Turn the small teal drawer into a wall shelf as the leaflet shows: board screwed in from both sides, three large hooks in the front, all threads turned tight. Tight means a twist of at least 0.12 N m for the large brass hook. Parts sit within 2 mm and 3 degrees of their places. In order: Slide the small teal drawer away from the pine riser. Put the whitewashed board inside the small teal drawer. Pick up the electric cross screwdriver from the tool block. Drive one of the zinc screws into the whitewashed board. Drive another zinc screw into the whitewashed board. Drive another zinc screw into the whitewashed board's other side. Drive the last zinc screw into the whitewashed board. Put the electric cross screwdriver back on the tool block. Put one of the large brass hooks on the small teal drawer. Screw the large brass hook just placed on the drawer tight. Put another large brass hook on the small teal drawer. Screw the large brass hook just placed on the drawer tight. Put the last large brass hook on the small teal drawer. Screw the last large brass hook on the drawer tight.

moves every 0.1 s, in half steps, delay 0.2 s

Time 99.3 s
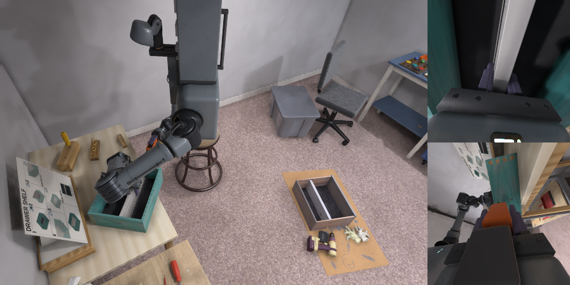C546 R417810535462500408500600501046e453737625 L407819455500600500401500513024e416710393

R499498496 L502498502
R499500496
R499500496 L500500500
R498498492
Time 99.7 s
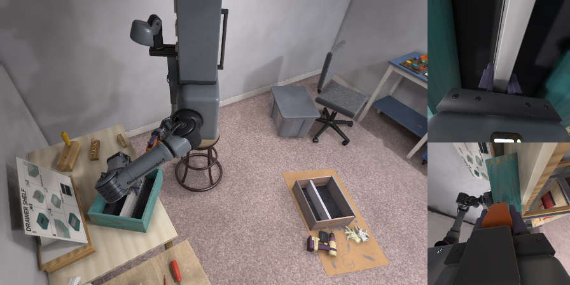C546 R416810535462500408500600501046e453737625 L407819455500600500401500513024e416710393

R498498490
R497498486
R496498480
R497498476
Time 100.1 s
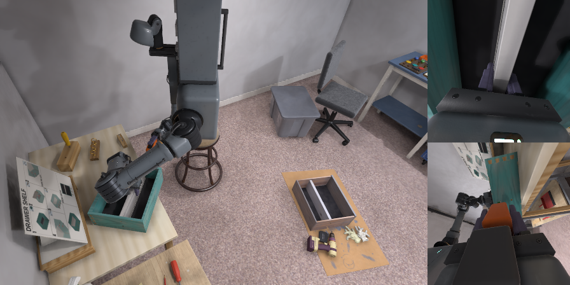C546 R416810534462501408500600501046e453737624 L407819455500600500401500514024e416710393

R496498472
R495498470
R495498470
R497498470
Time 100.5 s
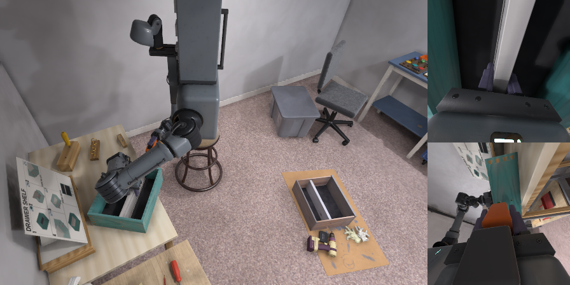C546 R416810533462500408499600501046e452738624 L407819454500600499401500513024e416710393

hold
hold
R496498472
hold
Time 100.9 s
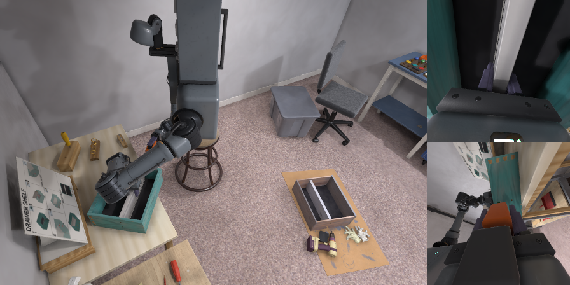C546 R416810532462500408499600500046e452739623 L407819453500600499401500513024e416710392

hold
hold
R496498474
R496498474e484500491
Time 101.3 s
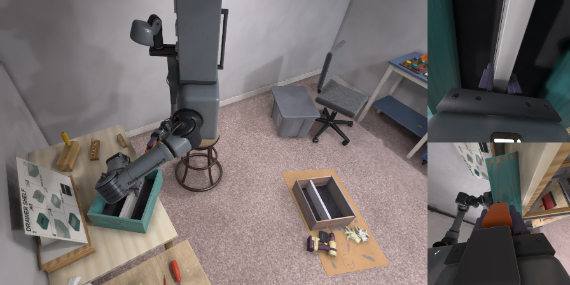C546 R416810531462500408499600500046e452739623 L407819453500600499401500513024e416710392

hold
R496498474
hold
hold
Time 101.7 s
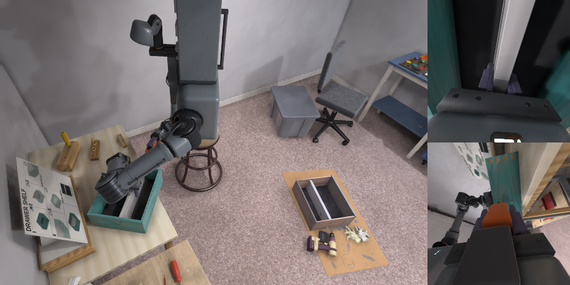C546 R416810531462500408499600500046e451739622 L407819453500600499401500513024e416710392

hold
R497498476
R497498476
R497498476
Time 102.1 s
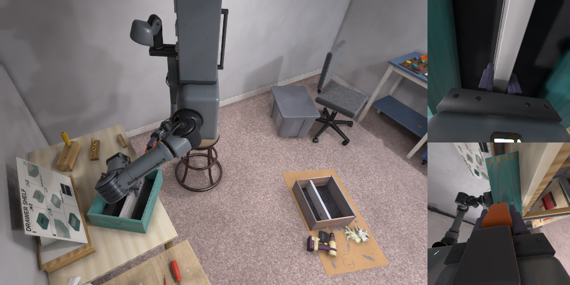C546 R416810531462500408499600500046e451739622 L407819453500600499401500513024e416710392

R497498476
hold
hold
R497498476
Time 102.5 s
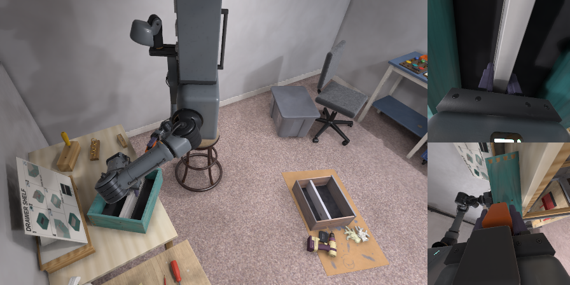C546 R416810531462500408499600500046e451739622 L407819454500600499401501513024e416710392

R497498476
R495498479
R495498479
hold
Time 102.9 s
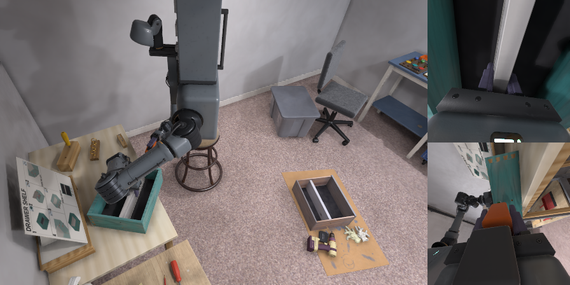C546 R416810530462500408499600500046e451739622 L407819453500600499401501513024e417710392

R497498478
hold
R495498479
R495498479
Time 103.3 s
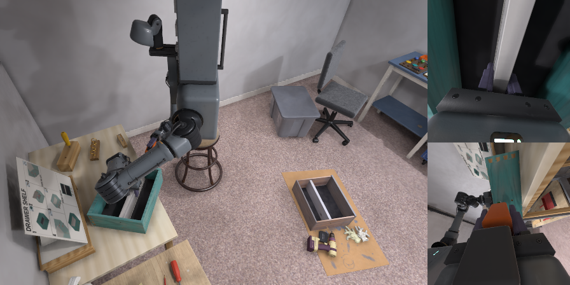C546 R416810530462500407498600500046e451739622 L407819453501600499401501513024e417710392

hold
R497498478
hold
R497498478
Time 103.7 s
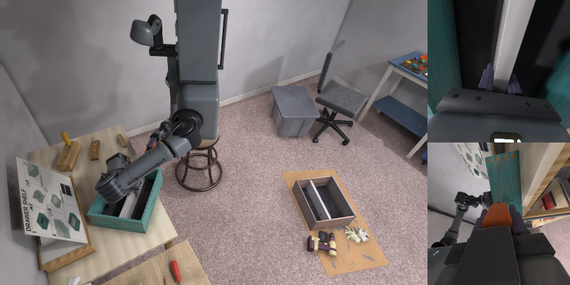C546 R416810530462500407498600500046e451739622 L407819453501600499401501513024e416710392

R495498479
hold
hold
hold
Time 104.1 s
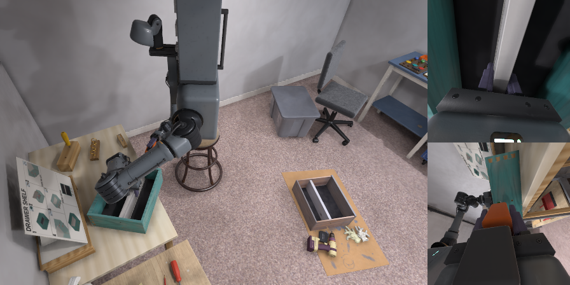C546 R416810529462500407498600500046e451739622 L407819453501600499401501513024e416710392

hold
hold
hold
R497498478
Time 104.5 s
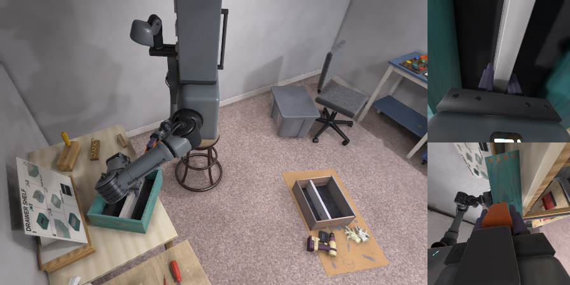C546 R416810529462500407498600500046e451739622 L407819453501600499401501513024e416710392

hold
hold
hold
R495498477
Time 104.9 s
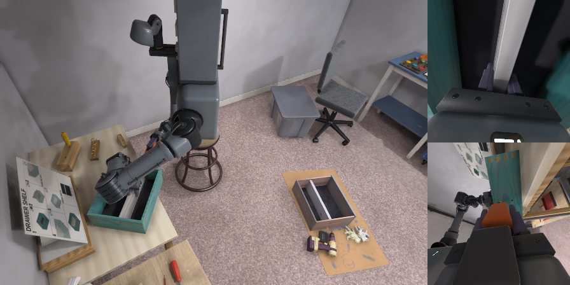C546 R416810529462500407498600500046e451739622 L407819453501600499401501513024e416710392

hold
hold
hold
hold
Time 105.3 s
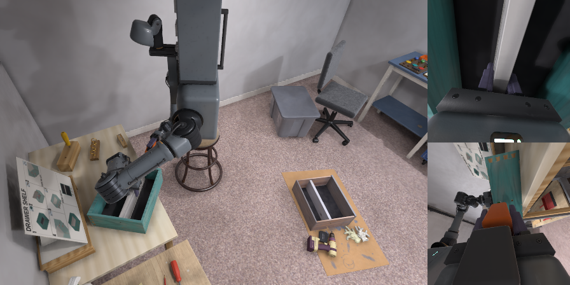C546 R416810529462500407498600500046e451739622 L407819454501600499401501513024e416710392

R496498474
hold
hold
R494498475
hold
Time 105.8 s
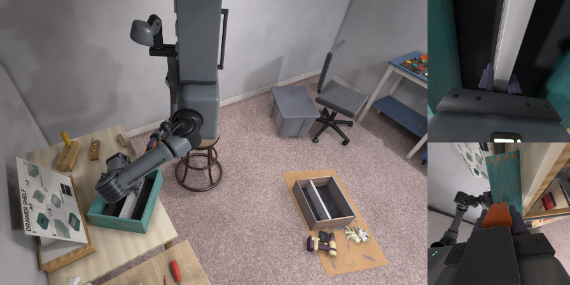C546 R416810529462500407498600500046e451739622 L407819453501600499401501513024e416710392

hold
R496498472
hold
hold
hold
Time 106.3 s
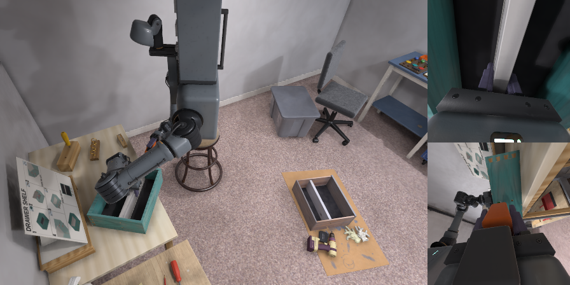C546 R416810529462500407498600500046e451739622 L407819453501600499401501513024e416710392

hold
R495498479
R497498486
R500498500
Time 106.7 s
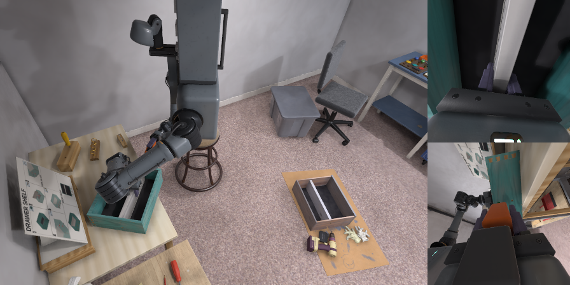C546 R416810529462499407497600500046e451739622 L407819453501600499401501513024e416710392

R500498518 L503500514502500502514
R502494545503500497500
R496488566508502500500
R482472578522502505500 L500500502
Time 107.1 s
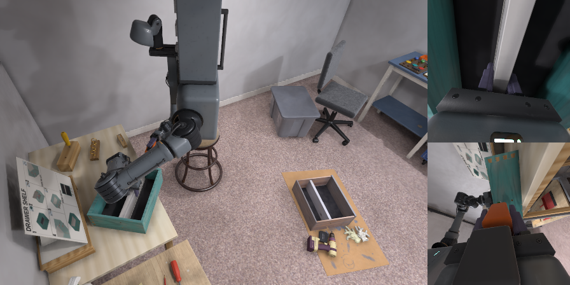C546 R416810530462500407500600500046e451738623 L407819454501600499401501513024e416710393

R466454579539502508500e513384575 L498500490
R445436574554502511500e534360579 L495498485
R435428566562500511500e554362566 L496500482
R426424555566496510500 L498500484
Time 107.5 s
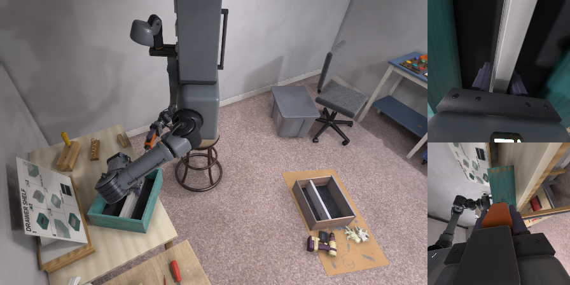C546 R410803549460521411496597524046e456713640 L407819454500600500401500513038e417710392

R422428546567490508500 L497500488500500502462
R418436537567486506500
R413442532569486505500 L499500496
R405452525568482501500
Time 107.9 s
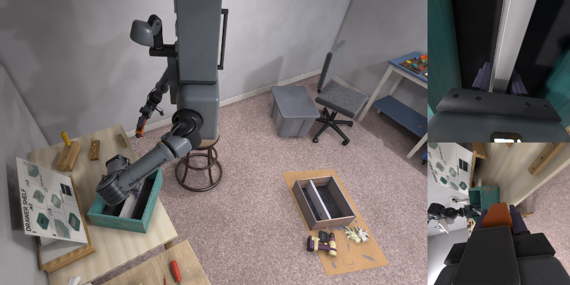C546 R396789559460555427489576564046e465696646 L407819451499600500401499513038e418709390

R402462518567480497500
R401474514565478496500e353476436
R406488511560478493500e348466415
R423504505547484492500
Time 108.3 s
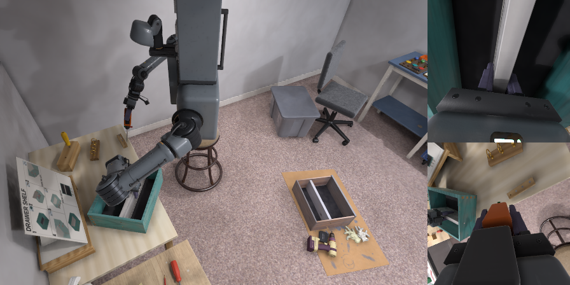C546 R377779565468585459477535591046e449692642 L407819451500600500401500513025e418709389

R447520502531490493500
R473528500518494496500
R489524498
R498516498
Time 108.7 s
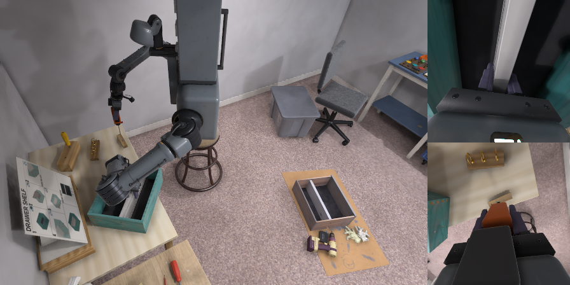C546 R360779567477597489466502594046e424687626 L407819451501600500401501513024e418709390

hold
hold
hold
hold
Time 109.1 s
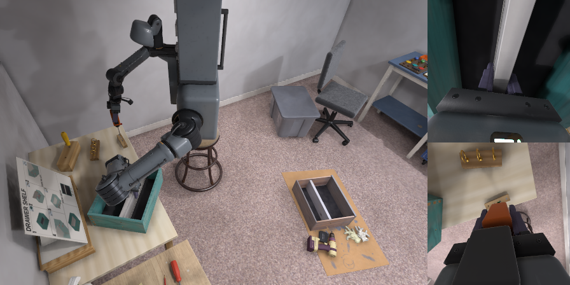C546 R359783567477597491465500594046e421688624 L407819451501600500401501513024e418709390

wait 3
R500502500
R502506500
R502508498
R502508498500500502500
R500510500
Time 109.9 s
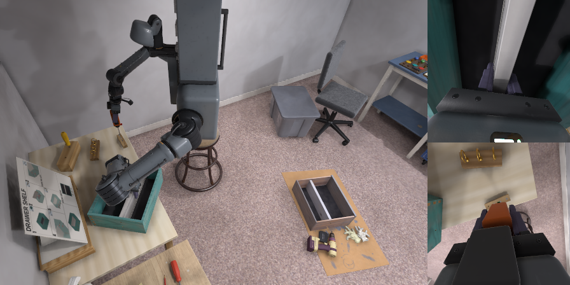C546 R359784567477597491465500594046e421689624 L407819451501600500401501513024e418709390

R500510502
R500508500
R502508500
R500506500
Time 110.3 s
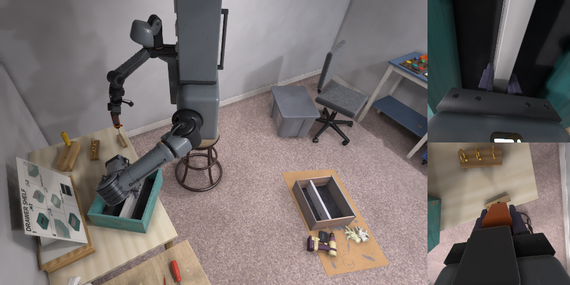C546 R359786567476597492465500594046e421690623 L407819451501600500401501513024e418709390

hold
hold
R502496502
R502484502
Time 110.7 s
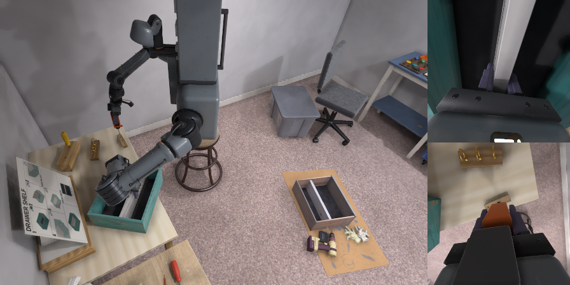C546 R359787567477597491465500593046e421690623 L407819451501600500401501513024e418709390

R500460498
R502442500498502500500
R516442498488506503500
R538456498475510506500
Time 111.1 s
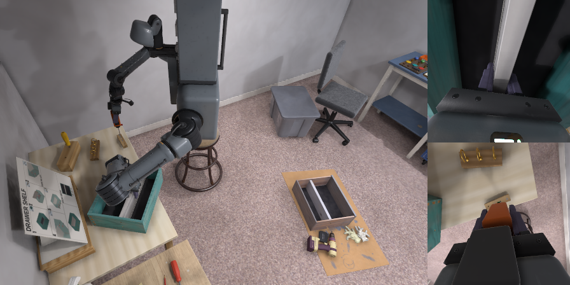C546 R360781567476597491465500594046e423688625 L407819451501600500401501513024e418709390

R563488496461514507500e600508574
R581516496448518507500
R590538492438520506500
R592550490433520505500 L500500500498500502500
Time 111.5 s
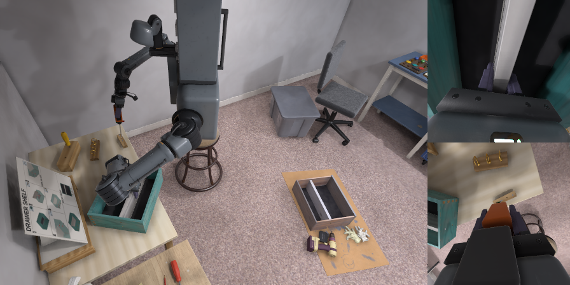C546 R368774567471593476472515595046e436688635 L407819451501600500401501513024e418709390

R589562486433518503500
R586570483434516500500
R583578476434514496500
R579586470433510494500
